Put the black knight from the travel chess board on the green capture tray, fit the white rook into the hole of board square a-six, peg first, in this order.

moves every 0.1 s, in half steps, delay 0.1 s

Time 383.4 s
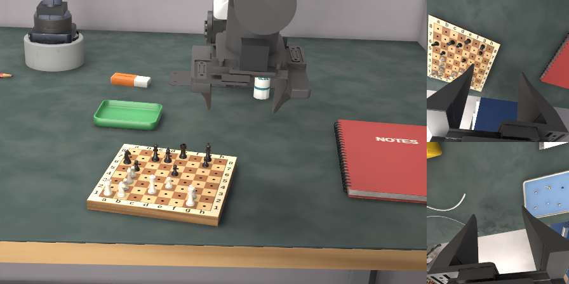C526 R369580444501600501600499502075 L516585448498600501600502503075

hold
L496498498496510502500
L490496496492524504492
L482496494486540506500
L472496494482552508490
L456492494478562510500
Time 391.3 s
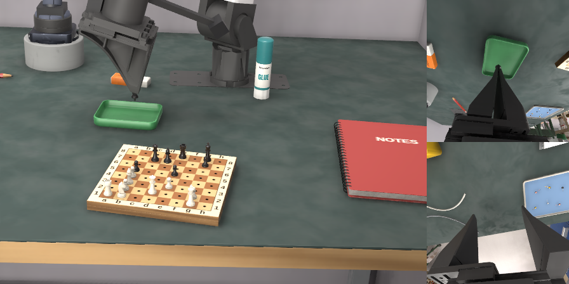C526 R369580444501600501600499502075 L475596491468595496493494400003

hold
hold
L496512494496504506500
L498522486492500506500
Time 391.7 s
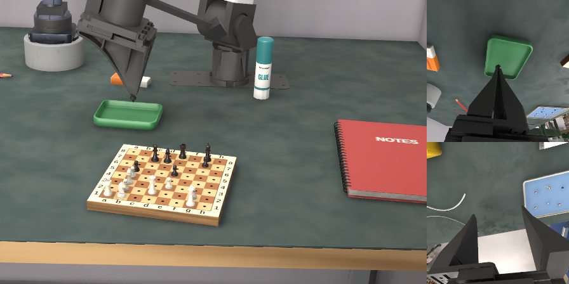C526 R369580444501600501600499502075 L474596491468595497491493401003

L500530482492498506500
L498534484492500508500
L500528486492500506500
L502522490496500504500
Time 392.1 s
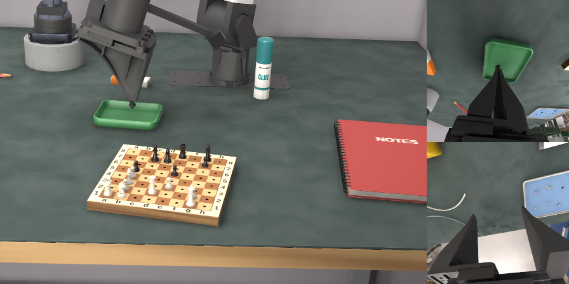C526 R369580444501600501600499502075 L475600490467594494492491401003

hold
hold
L500508496498502502516
hold
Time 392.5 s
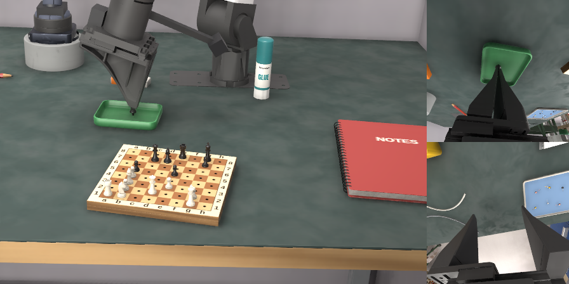C526 R369580444501600501600499502075 L475601490466594493493490401003

hold
L502508498
hold
hold
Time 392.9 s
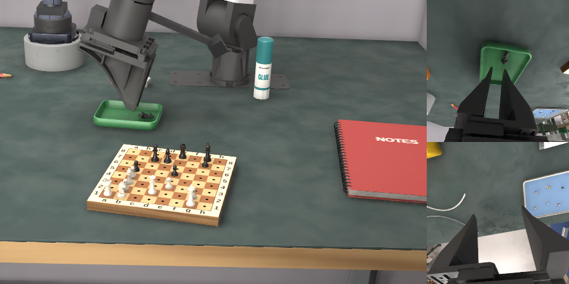C526 R369580444501600501600499502075 L474601489465594493492490401019

hold
hold
hold
hold
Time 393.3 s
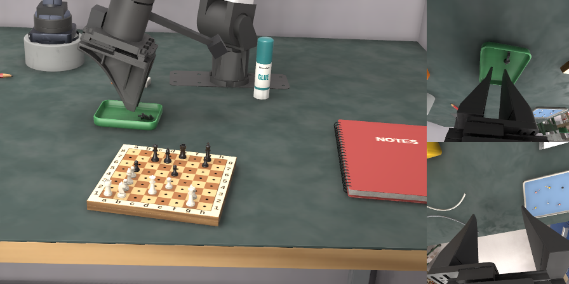C526 R369580444501600501600499502075 L474601489465594493492489401019

L506476504502504500500
L508448506504508498500
L508426492506510496500
L500410464506512498500
L494424420502514500500
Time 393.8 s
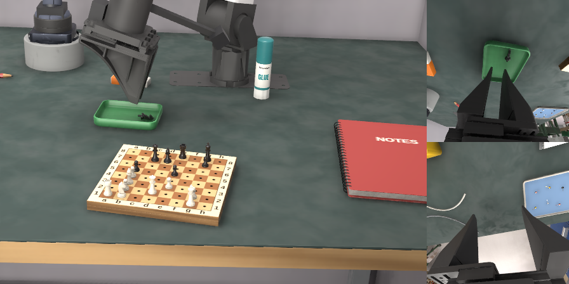C526 R369580444501600501600499502075 L475594488466594494490490401019

L496456384
L502490364506512494500
L504508356
L504510356506510496500
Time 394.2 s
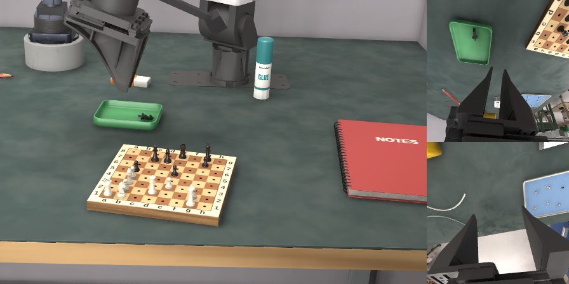C526 R369580444501600501600499502075 L475589469468595495489491401019

L504508358506510496500
L504506362
L504508368
L504512382508508498500
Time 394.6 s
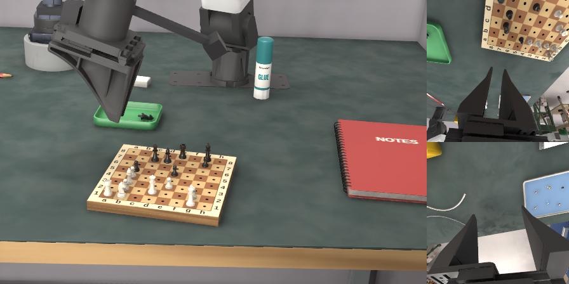C526 R369580444501600501600499502075 L475590446469595495488491401019

L502518396
L506524414508506494500
L510532434506504492500
L512532456506504492500
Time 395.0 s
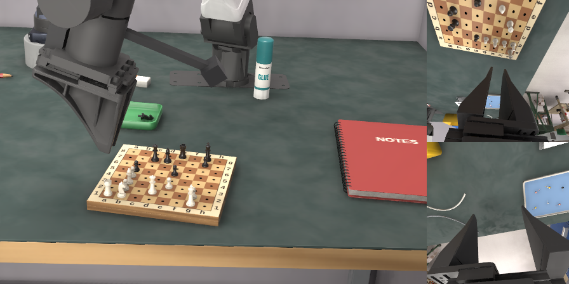C526 R369580444501600501600499502075 L475592429470595495487491401019

L514528472
L510518482504502494500
L508508490502500496500
L506502494500500498500
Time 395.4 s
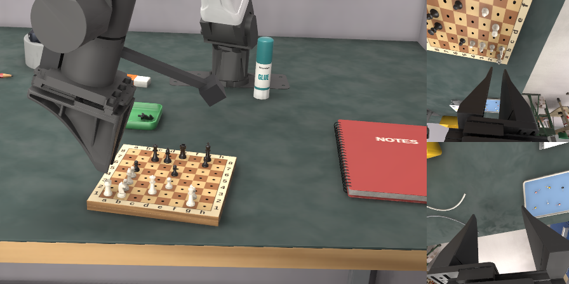C526 R369580444501600501600499502075 L475594427471596496487492401019

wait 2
L504510492498500498500
L504518488494500496500
L504528488
L504536490494498496500
L506538496
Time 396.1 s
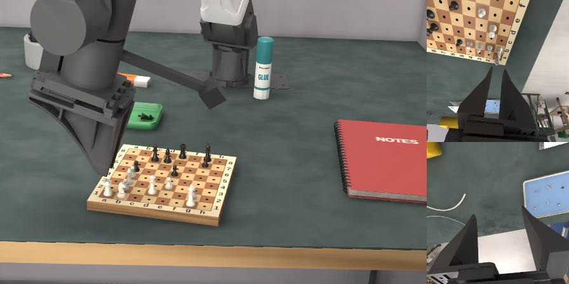C526 R369580444501600501600499502075 L475597427472596495487491401019

L504534496
L506526498
L506516498
L504506500498500500500
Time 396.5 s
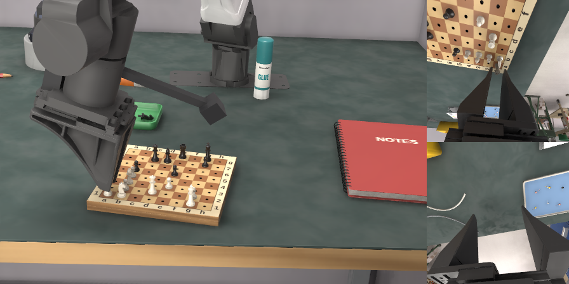C526 R369580444501600501600499502075 L476601427472596495487491401019

L502498500
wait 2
L498494496496506500500
L498494496496510500500
L498494496496508500500
L500494496498504500500
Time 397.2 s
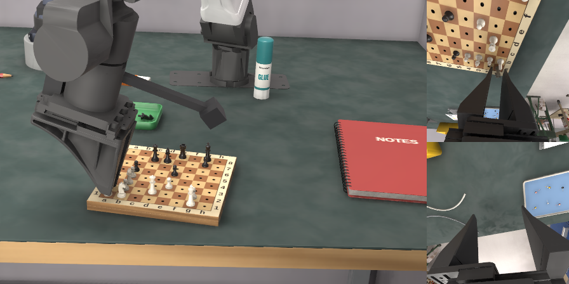C526 R369580444501600501600499502075 L476601427472596496486491401019

L500494498
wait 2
L500494498498500500489
L498494500
hold
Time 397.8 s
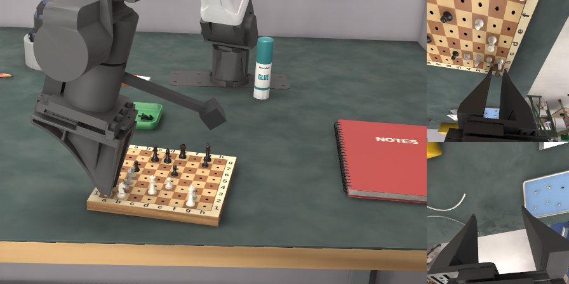C526 R369580444501600501600499502075 L476601427472596496485491402008

L498494500498500500497
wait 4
L498476496494500502500
L496460494490500504500
L496452494488500504500
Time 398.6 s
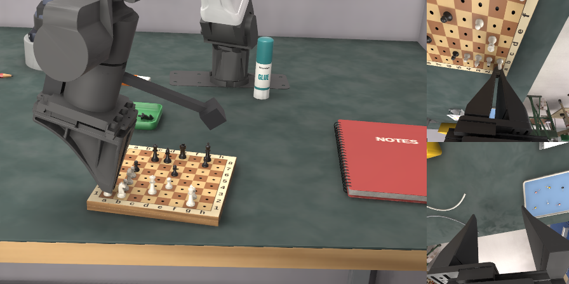C526 R369580444501600501600499502075 L476601427472596496485491402007

L496446494486500506500
L496446494486500506500
L496452494
L496464498490500504500
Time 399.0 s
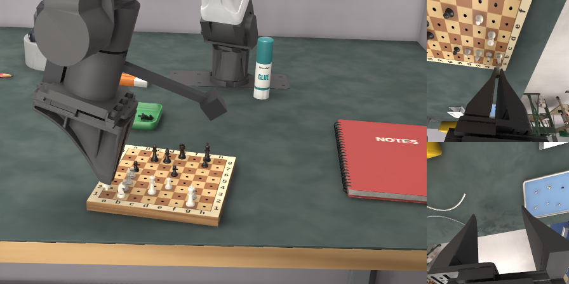C526 R369580444501600501600499502075 L475596426471595492485487402007

hold
L498480500
hold
L498480502
L494480518494506504500
L492480538492514506500
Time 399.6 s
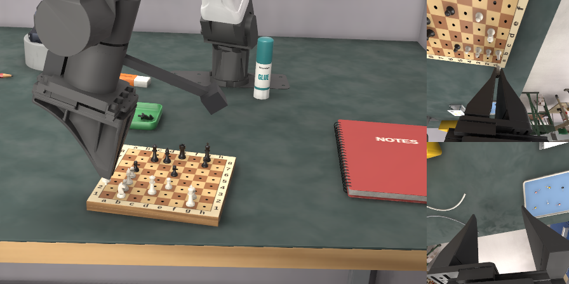C526 R369580444501600501600499502075 L475596427471595491485487402007

L496482562492516506500
L496482580492520506500
L494482582492520506500
L494486574494518506500
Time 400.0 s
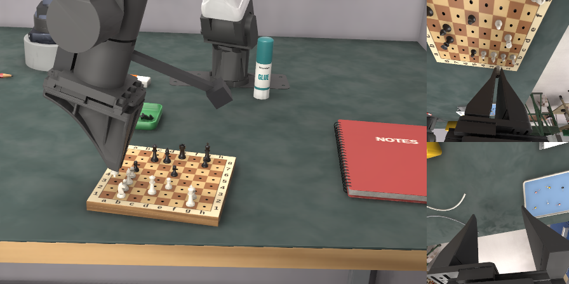C526 R369580444501600501600499502075 L477596436471596494481488403007

L494494556494518504500
L494504540496516504500
L494522526500512502500
L492534516504508500500
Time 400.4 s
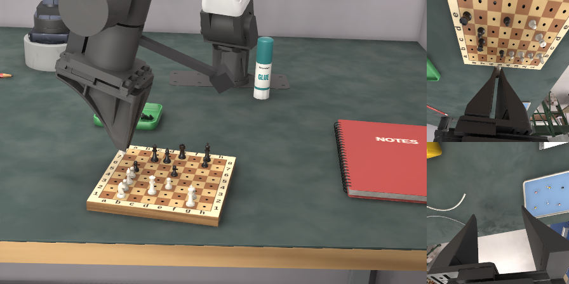C526 R369580444501600501600499502075 L478597445471596496475489404007

L492524506502504500500
L494512500500502500500
L496508500
hold
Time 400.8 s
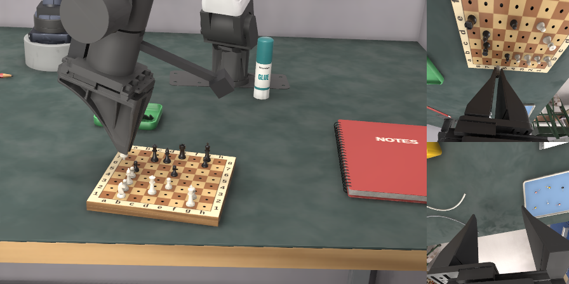C526 R369580444501600501600499502075 L478598446471596497474489404007

hold
L504504500502490496500
L510498500500482494500
L508496500500484496500
L502496500500490498500
L498496500500496500500
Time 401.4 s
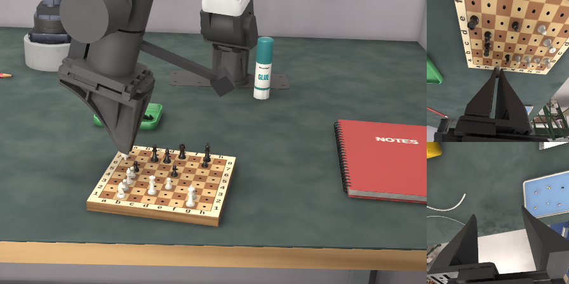C526 R369580444501600501600499502075 L478598446472596496479490403007

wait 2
L492496504502496504500
L490496506502494506500
L492496504502496504500
L494496504500498502500
L496496502
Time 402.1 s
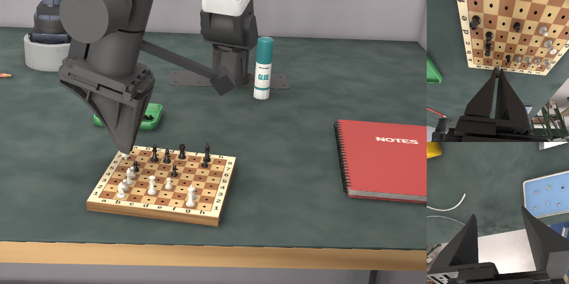C526 R369580444501600501600499502075 L478598447472596496479490403007

hold
hold
L492496502500504504500
L490496500498506504500
L492496500
L494496500498504502500
L496496500498502502500
hold
hold
L492496500500504504500
L492496500500506506500
L492496498500504504500
L496496498498502502500
hold
hold
L502496496498500498500
L508496496496500496500
L506496496498500498500
L502496498
L500496500498500500500
L498496500
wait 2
L500512502502500498500
L500526504508500498500
L500532504508500496500
L500534506510500496500
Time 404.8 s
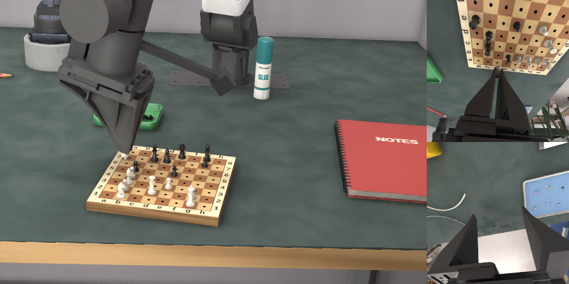C526 R369580444501600501600499502075 L478599447472596497479491403007

L502532506510500496500
L502526504
L500524504508500498500
L500522504
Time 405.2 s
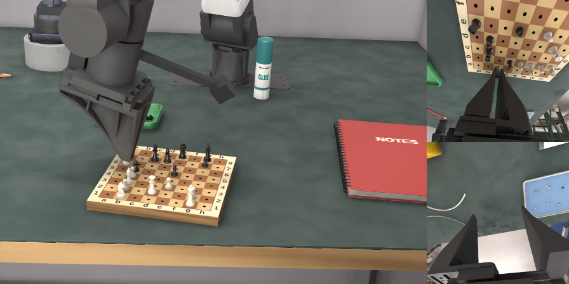C526 R369580444501600501600499502075 L479602447473596499479494402007

L500518502506500498500
L500514502504500498500
L500512502
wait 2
L498506500502500500509
L498498500500500500500
L498496500
L498492502498500502500
L500476506
L502456510496500502500
L502438512
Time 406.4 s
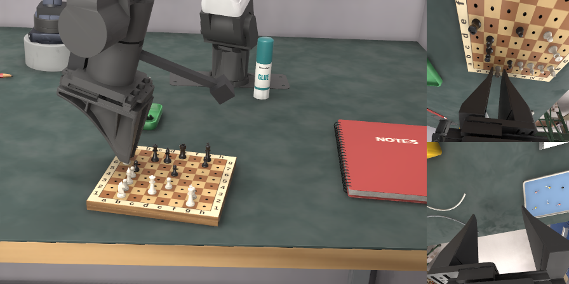C526 R369580444501600501600499502075 L478601447473596499479493402016

L502418512498500502500
L504398516
L510386524500500502500
L522398552502500500500
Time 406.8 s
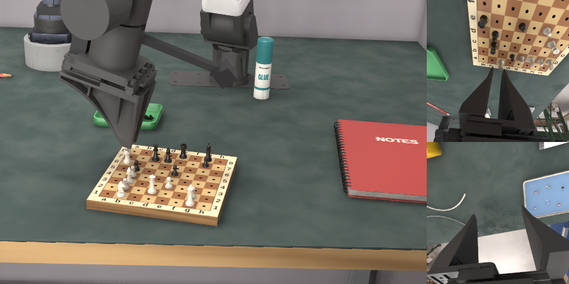C526 R369580444501600501600499502075 L479592448473596499479493403016

L532418578506500498500
L532442576
L526464562506500498500
hold
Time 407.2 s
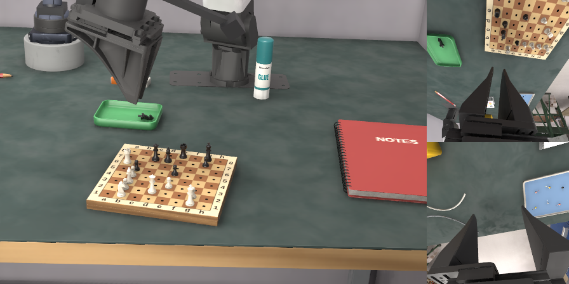C526 R369580444501600501600499502075 L482581455473596498479492403016

hold
hold
hold
hold
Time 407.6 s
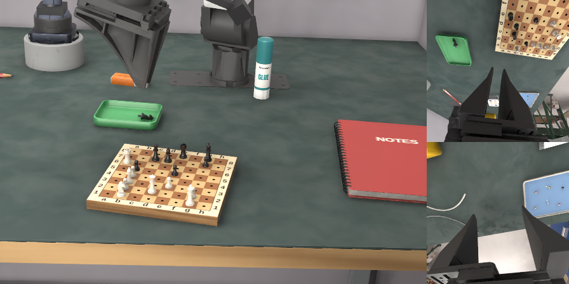C526 R369580444501600501600499502075 L483581458473596500479494402016

hold
hold
hold
hold
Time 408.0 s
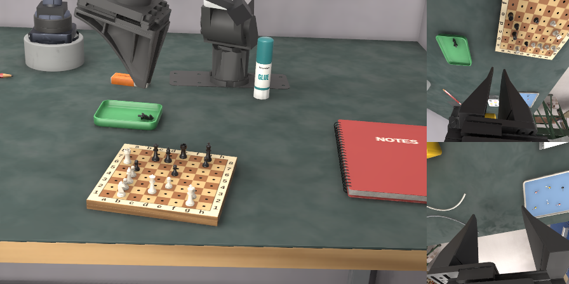C526 R369580444501600501600499502075 L483581458473596500479494402016

hold
hold
hold
hold
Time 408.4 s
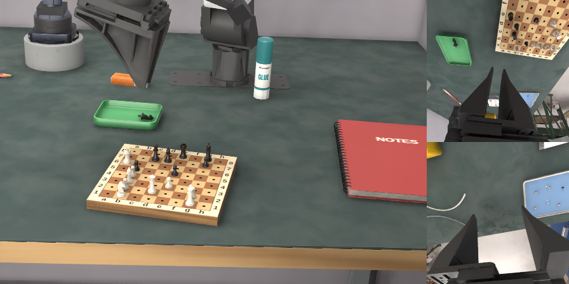C526 R369580444501600501600499502075 L483581458473596500479494402016

done
